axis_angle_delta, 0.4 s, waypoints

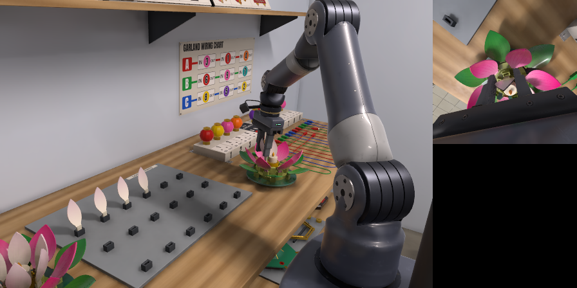R 449 -341 108, 7 5 -100, 86 -52 3, 34. Base. Camera -26 664 525, 51 -79 -34, -83 -56 4

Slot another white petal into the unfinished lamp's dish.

position: 0.0 0.0 -0.2; rotation: 0.91 -0.39 -0.13 0.1; gripper: 3.0
base: 0.0 0.0 0.0
